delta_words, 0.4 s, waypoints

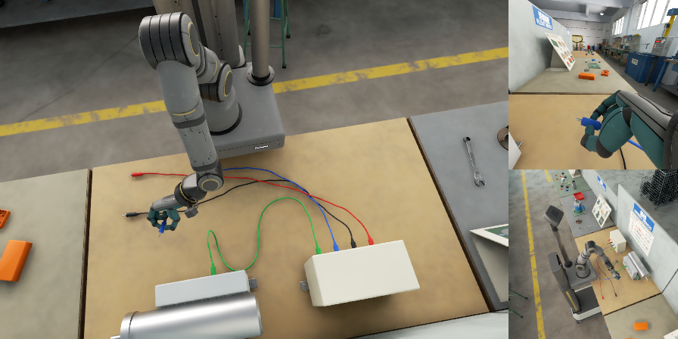R -272 813 193, -21 75 -63, -96 -4 27, 3, tips 14 27 90, 15 46 92, 5 38 52. Base. Camera 918, -3 91 41, 100 3 0

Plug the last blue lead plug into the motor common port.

R right 67 down 11 near 48 tipaway 6 ccw 21 tipright 2 close 3t502512495i503488493m500500500 B500500500
